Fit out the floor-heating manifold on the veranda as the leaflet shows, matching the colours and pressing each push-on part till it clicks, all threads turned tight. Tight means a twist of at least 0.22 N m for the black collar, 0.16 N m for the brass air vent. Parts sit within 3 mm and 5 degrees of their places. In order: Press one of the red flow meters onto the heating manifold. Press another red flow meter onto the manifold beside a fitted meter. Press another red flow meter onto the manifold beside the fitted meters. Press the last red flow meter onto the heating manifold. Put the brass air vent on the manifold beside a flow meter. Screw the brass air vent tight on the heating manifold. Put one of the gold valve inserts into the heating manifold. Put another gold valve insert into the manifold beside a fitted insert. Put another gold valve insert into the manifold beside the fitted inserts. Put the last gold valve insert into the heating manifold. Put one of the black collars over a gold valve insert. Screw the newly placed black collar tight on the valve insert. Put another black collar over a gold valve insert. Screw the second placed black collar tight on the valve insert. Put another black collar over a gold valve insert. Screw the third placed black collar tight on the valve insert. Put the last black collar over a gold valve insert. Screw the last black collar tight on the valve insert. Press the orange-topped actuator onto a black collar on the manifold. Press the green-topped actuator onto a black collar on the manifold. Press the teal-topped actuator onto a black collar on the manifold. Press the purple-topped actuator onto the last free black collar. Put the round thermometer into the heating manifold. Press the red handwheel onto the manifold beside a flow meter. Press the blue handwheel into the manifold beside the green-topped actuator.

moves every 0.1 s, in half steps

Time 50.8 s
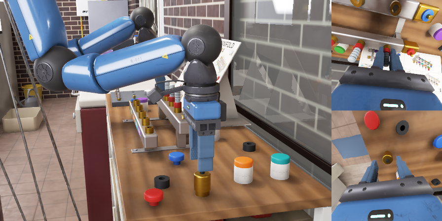C515 R516575429500600500482500598053e441529455 L496563562525597505482500598020e406532568

R506524505 L500496500500500500500
R501534502
R498544501 L497496500
R498548501
R500538500
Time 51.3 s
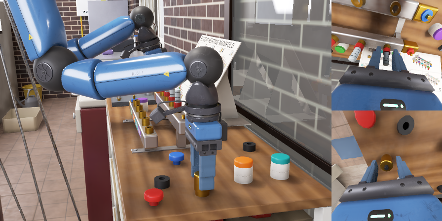C515 R516585429500600500482500598053e441529455 L496562561525597504482500598033e406532568

R500526500499500498460
R500516500499500498460
R500510500500500500460
R500506500500500500460
R500502500500500500490
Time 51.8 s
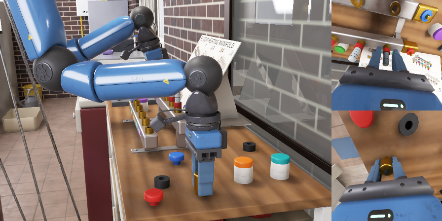C515 R516589429500600500482500598033e441529455 L496562562525597505482500598033e406532568

R500502500500500500490
R500502500500500500490
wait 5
L499476498
L496452498
L492434496500500497500
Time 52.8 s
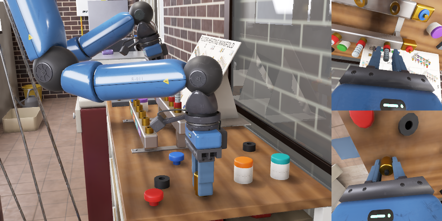C515 R516589429500600500482500598033e441529455 L495557561525597505482500598033e408532568

L486430498502502496500
L481440508501502494500
R500500500 L480458520501502494500
R498484504 L475480540501500494500
R498466514 L470498559502500496497
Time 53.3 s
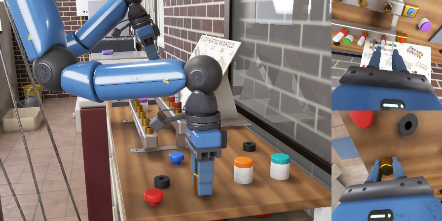C515 R516588429500600500482500598033e440529455 L490544566531595505483500599033e406532568

R497452538500500497500 L460512576
R491448563501500494500 L456522587500500500500
R487446581502500493500 L457526592
R487448591502500493500 L457528592501498502500
R490450594502500493500 L459528590
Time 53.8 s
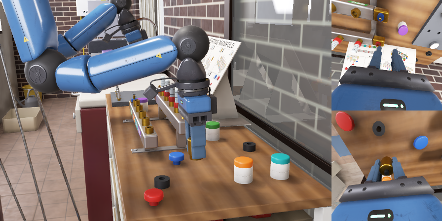C515 R514574447505600500482501598033e434531460 L479549589531595505483500599030e394533568

R490452594504500492500 L460528589500500503500
R490450594504500492500 L459528590
R488450595502500493500 L460528592502498503500
R488450595501500492500 L457528592502498503500
R488452593502500493500 L457528592
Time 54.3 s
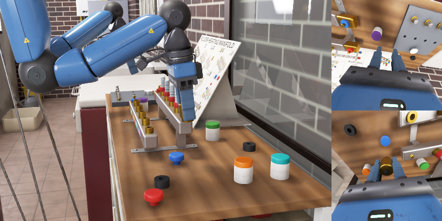C515 R511561473513599502483501598033e429532464 L468557613529596505483500599030e393533566

R490458581504500495500 L458528593
R492470565502500496500 L460528592500500503500
R495488542 L459528590
R499502521 L459528590502498503500
R499506508501500502500 L459528590502498503500
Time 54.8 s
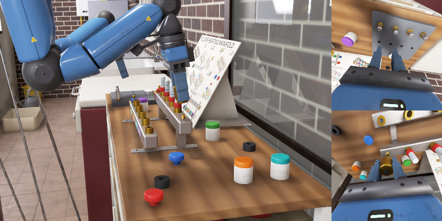C515 R509555488516599503483500598033e430532467 L456565639528596504483501598030e399533572

R500506503 L459526590
L460526589
L463528582500500503500
L470526569
L478520550
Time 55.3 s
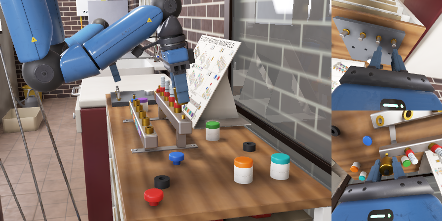C515 R509556488515599503483500598033e430532467 L446573661526596504483501599030e404531585

L490510526
L498502507
hold
L499498498501498502500
hold
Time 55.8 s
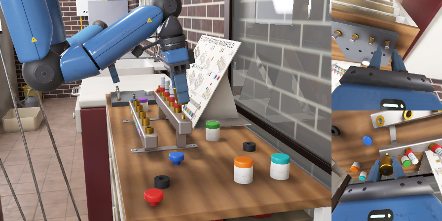C515 R509556488515599503483500598033e430532467 L445574664526597504482500598030e404531587

hold
R501516502497500510500
R504534502496500521500
R504532502496500518500
R503522500497500510500
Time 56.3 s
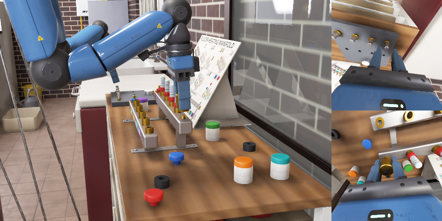C515 R510561489505600501483500598033e435531468 L445574664525597505482500598030e404531587

R500514500499500506500
R497506500
R497506500500500503500
R500508500
R500506500500500503500
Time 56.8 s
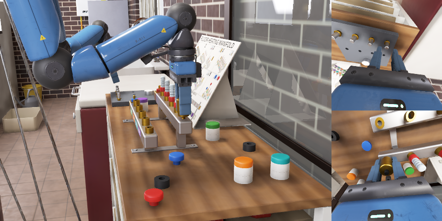C515 R510564489502600500483500598033e436531468 L445574664525597505482500598030e404531587

R499504498
hold
hold
R499500498500544500500
R499500498500588500500
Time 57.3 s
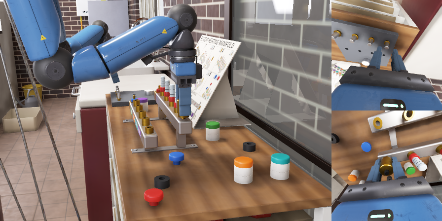C515 R510565489501600500495500600033e436531468 L445574664525597505482500598030e404531587

R499500498500606500500
R499500498500608500500
R499500498500606500500
R499500498500604500500
R499500498500606500500
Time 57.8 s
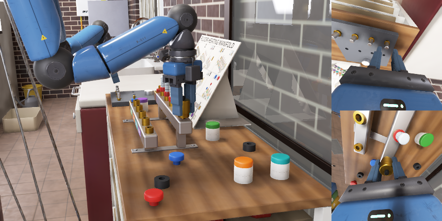C515 R510565489501600499581500558033e436531468 L445574664525597505482500598030e404531587

R499500498500606500500
R499500498500606500500
R499500498500606500500
R499500498500606500500
R499500498500606500500
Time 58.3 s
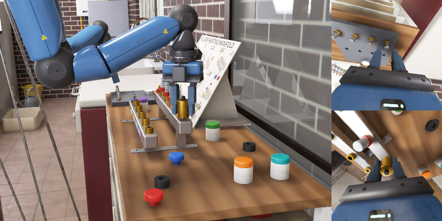C515 R510565489500600499593500462033e437530469 L445574664525597505482500598030e404531587

R499500498500606500500
R499502498500598500511
R499502498500564500500
R499502498500520500500
R500500500502462499500
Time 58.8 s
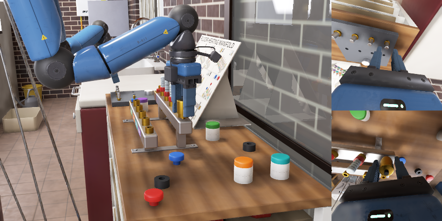C515 R510565489499600500549500413044e437530468 L445574664525597505482500598030e404531587

R500498500502412499500
R500498500500392500500
R500500500500390500500
R500500500500390500500
R500500500500390500500
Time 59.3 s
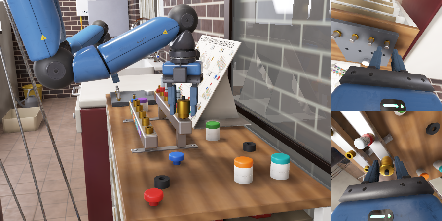C515 R510565489500600500599500488044e436531468 L445574664525597505482500598030e404531587

R500498500500390500500
R500498500500390500500
R500498500500390500500
R500500500500390500500
R500500500500390500500
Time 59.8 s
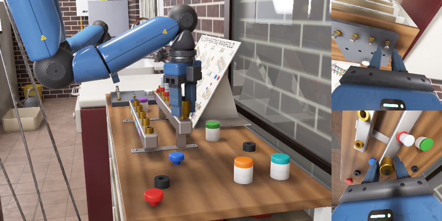C515 R510565489500600500568500573044e436531468 L445574664525597505482500598030e404531587

R499500498500390500500
R499498498500390500500
R500498500500390500500
R500500500500390500500
R500500500500390500500
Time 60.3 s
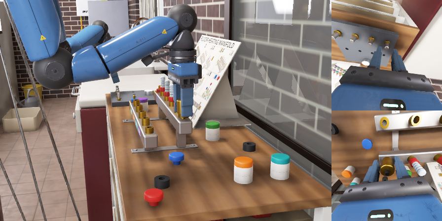C515 R510565489500600500461500592044e436531468 L445574664525597505482500598030e404531587

R500500500500390500500
R500498500500390500500
R498498501500390500500
R498498501500390500500
R500500500500390500500
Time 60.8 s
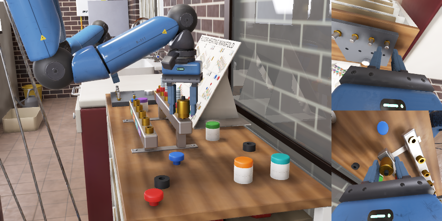C515 R509565489500600501401500513044e436531468 L445574664525597505482500598030e404531587

R500500500500390500500
R499500498500390500500
R499500498500390500500
R499500498500390500500
R500498500500390500500
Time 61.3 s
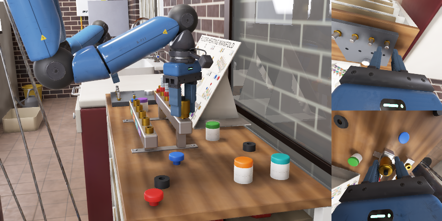C515 R509565489499600500439500421044e436531468 L445574664525597505482500598030e404531587

R500498500500390500500
R500500500500396500460
R500500500500434500460
R500500500502476499460
hold
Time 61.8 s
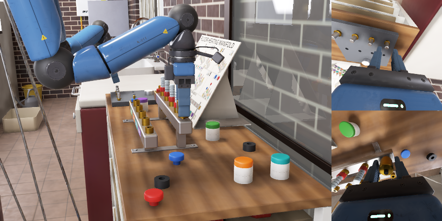C515 R510565489500600500506500400039e436531468 L445574664525597505482500598030e404531587

R499500498500500500462
hold
hold
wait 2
R499498498498546501500
R499500498498594501500
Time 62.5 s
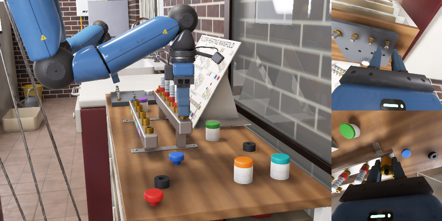C515 R509565489500600501493501400033e436531468 L445574664525597504482500598030e404531587

R499500498500610500500
R498500497500610500500
R499500496498610501500
R499500496500610500500
R499500496500612500500
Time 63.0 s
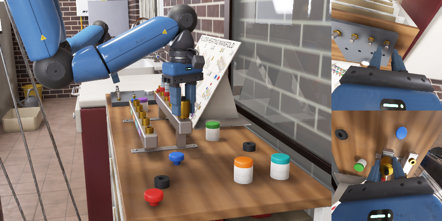C515 R510565489500600501411501455033e436531468 L445574664525597504482500598030e404531587

R498500497500612500500
R496500495500610500500
R496500495500610500500
R496500495500612500500
R496500495500612500500 L499498498
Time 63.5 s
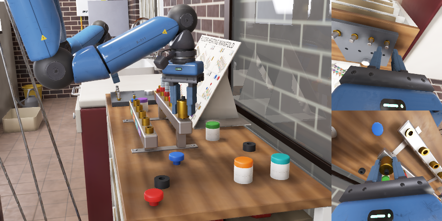C515 R510565489501600500416501555033e436531468 L445574664525597504482500598030e404531587

R496500495500612500500
R495500496500610500500
R495500496500610500500
R495500496500610500500
R495500496500612500500
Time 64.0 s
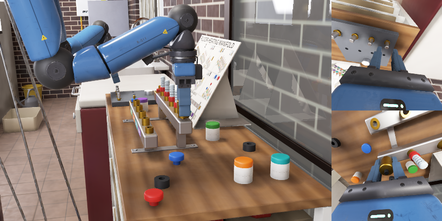C515 R510565489501600499505500600033e436531468 L445574664525597504482500598030e404531587

R495500496500612500500
R495500496500610500500
R495500496500610500500
R494500499500612500500
R494500499500612500500
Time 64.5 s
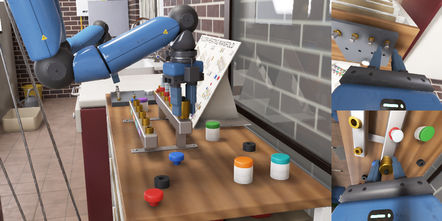C515 R510565489500600499589500546033e436530468 L445574664525597505482500598030e404531587

R494500499500610500500
R496500498500610500500
R496500498500610500500
R497500500500610500500
R497500500500612500500
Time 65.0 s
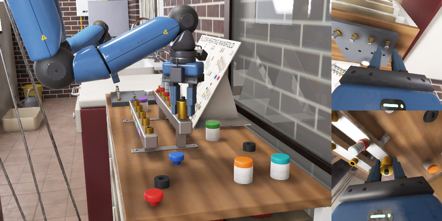C515 R510565489499600500585501447033e437530468 L445574664525597504482500598030e404531587

R497500500500604500511
R497498500500566500500
R499498498500524500500
R499498498500492500500
R499500498500472500500
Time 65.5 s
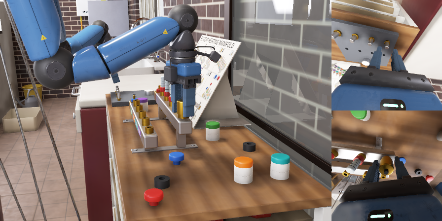C515 R509565489499600500549501413044e436531468 L445574664525597505482500598030e404531587

R500500500500464500500
R500500500500464500500
R500500500500464500500
R500500500500458500500
R500500500500432500500
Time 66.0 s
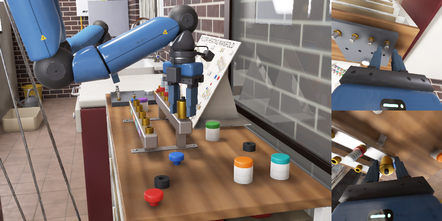C515 R509565488499600500578501437044e436531468 L445574664525597505482500598030e404531587

R500498500500406500500
R500498500500392500500
R500500500500390500500
R500500500500390500500
R500500500500390500500
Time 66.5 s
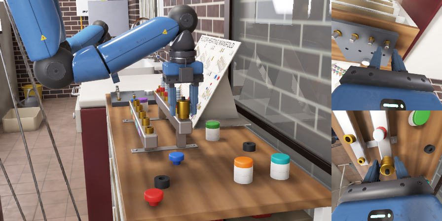C515 R509565489500600499596501529044e436531468 L445574664525597505482500598030e404531587

R500500500500390500500
R500500500500390500500
R500498500500390500500
R500498500500390500500
R500500500500390500500
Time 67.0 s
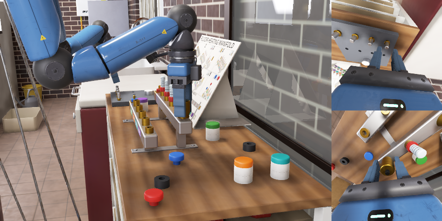C515 R510565489501600499523500597044e436531468 L445574664525597505482500598030e404531587

R500500500500390500500
R500500500500390500500
R500500500500390500500
R499498498500390500500
R499498498500390500500
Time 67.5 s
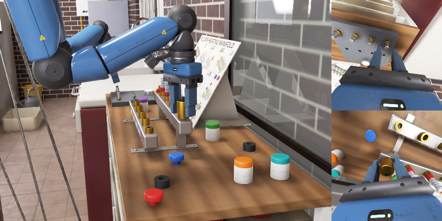C515 R509565489501600500427500569044e436531468 L445574664525597505482500598030e404531587

R500500500500390500500
R500500500500390500500
R500500500500390500500
R500500500500390500500
R500498500500390500500
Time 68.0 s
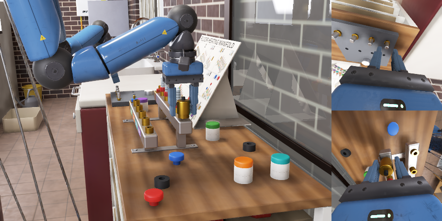C515 R509565489500600501404500471044e436531468 L445574664525597505482500598030e404531587

R500498500500392500500
R500500500500390500500
R497500500500390500500
R497500500500390500500
R500500500500398500460
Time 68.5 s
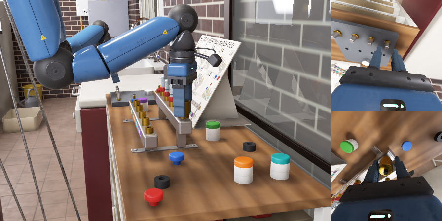C515 R509565489499600500466500406044e436531468 L445574664525597505482500598030e404531587

R500500500500436500460
R500500500500476500460
hold
R500500500500500500460
hold
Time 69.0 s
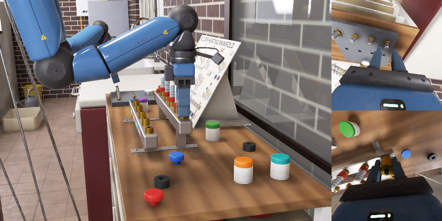C515 R509565489499600500505500400033e437530468 L445574664525597505482500598030e404531587

hold
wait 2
R500498497500546500500
R500500497500592500500
R500500497499610498500
R500500497499610498500
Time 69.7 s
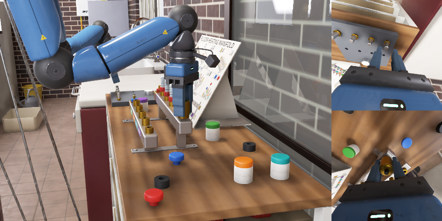C515 R509565489499600501444500417033e436531468 L445574664525597504482500598030e404531587

R499500496500610500500
R499500496500612500500
R499500496500612500500
R499500496500612500500
R498500494498612501500
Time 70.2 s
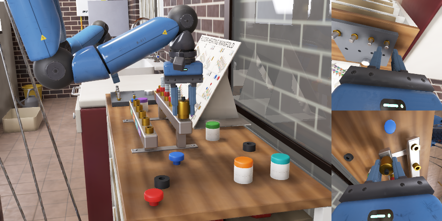C515 R510565489500600501400500506033e436531468 L445574664525597504482500598030e404531587

R498500494498612501500
R496500495498612501500
R496500495498612501500
R495500494500612500500
R494500495500612500500
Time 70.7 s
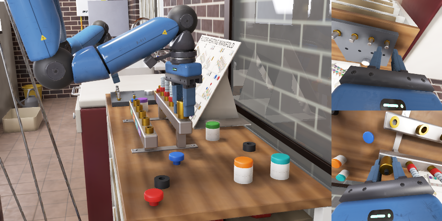C515 R510565489501600500455500589033e436531468 L445574664525597504482500598030e404531587

R494500495498612501500
R495500496501610502500
R495500496501610502500
R493500498501612502500
R493500498501612502500
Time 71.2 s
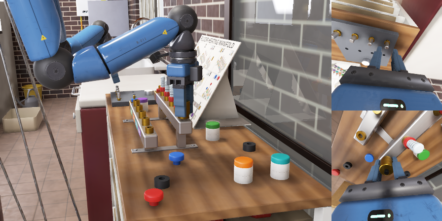C515 R510565489501600499554500584033e436531468 L445574664525597505482500598030e404531587

R493500498501610502500
R494500499501612502500
R494500499500612500500
R494500499500612500500
R494500499500610500500
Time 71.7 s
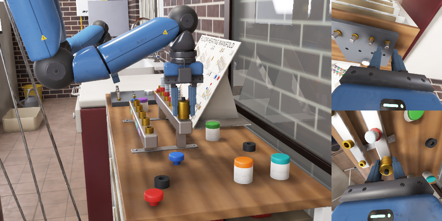C515 R510565488500600499600500496033e436531468 L445574664525597505482500598030e404531587

R496500501500610500500
R497500500500612500500
R497500500502612499500
R497500500502604499511
R497498500500566500500
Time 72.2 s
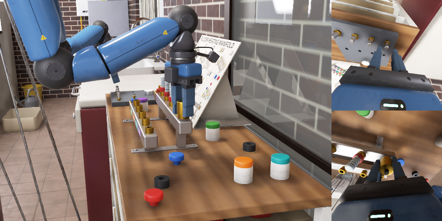C515 R509565489499600500552500415033e436531468 L445574664525597505482500598030e404531587

R499498498500520500500
R499498498500462500500
R500500500500414500500
R501500502500392500500
R500500500500390500500
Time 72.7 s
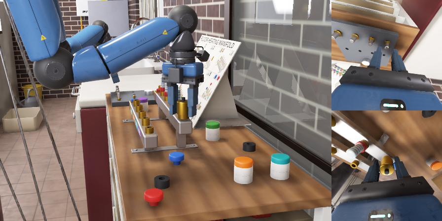C515 R509565489499600499591500458044e436531468 L445574664525597505482500598030e404531587

R500500500500390500500
R500500500500390500500
R500498500500390500500
R500498500500390500500
R500500500500390500500
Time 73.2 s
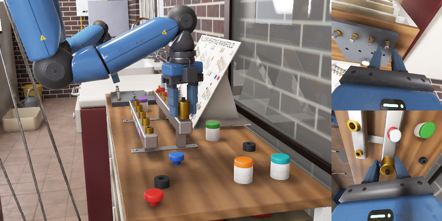C515 R509565489500600499582500557044e436531468 L445574664525597505482500598030e404531587

R500500500500390500500
R500500500500388500500
R500500500500390500500
R500498500500390500500
R500498500500390500500
